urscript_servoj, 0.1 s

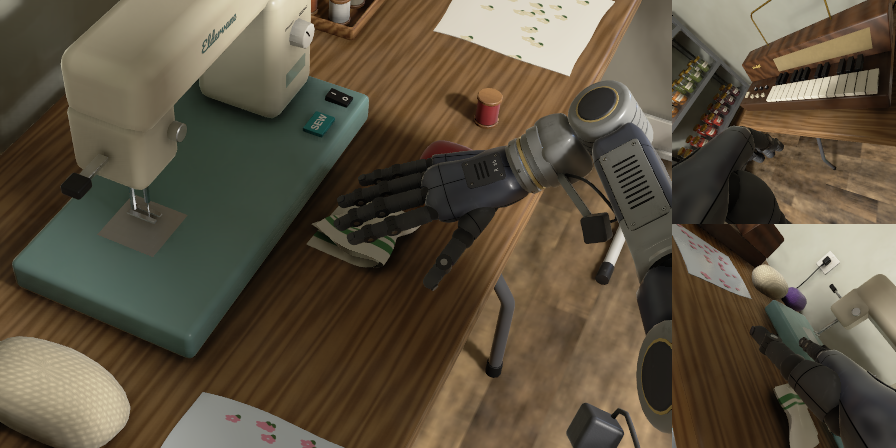R joints 73 20 32 71 44 -86 -102, 213 -626 797, 26 -21 -94, 95 -10 28, 52, tips 89 81 74, 27 144 97, 4 151 104, -18 148 94, -40 124 84. L joints -70 35 26 99 -40 -98 27, 420 -82 984, 0 0 -100, -100 0 0, 96, tips 15 12 123, 21 -106 124, 4 -106 125, -13 -107 122, -28 -104 102. Torso joints 618. Camera 606 113 1680, -25 -65 -72, -94 33 3
servoj([1.2693, 0.3544, 0.5518, 1.2411, 0.7683, -1.5002, -1.7748]) # right
rq_move(118) # right
set_thumb([0.089, 0.081, 0.074]) # right
set_index([0.027, 0.144, 0.097]) # right
set_middle([0.004, 0.151, 0.104]) # right
set_ring([-0.018, 0.148, 0.094]) # right
set_little([-0.040, 0.124, 0.084]) # right
servoj([-1.2252, 0.6190, 0.4497, 1.7283, -0.7017, -1.7138, 0.4723]) # left
rq_move(0) # left
set_thumb([0.015, 0.012, 0.123]) # left
set_index([0.021, -0.106, 0.124]) # left
set_middle([0.004, -0.106, 0.125]) # left
set_ring([-0.013, -0.107, 0.122]) # left
set_little([-0.028, -0.104, 0.102]) # left
set_torso([0.618])

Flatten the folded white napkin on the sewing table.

servoj([1.2207, 0.2562, 0.5994, 1.2998, 0.8535, -1.3869, -1.6925]) # right
rq_move(109) # right
set_thumb([0.093, 0.077, 0.072]) # right
set_index([0.027, 0.145, 0.096]) # right
set_middle([0.004, 0.150, 0.105]) # right
set_ring([-0.018, 0.149, 0.094]) # right
set_little([-0.040, 0.124, 0.085]) # right
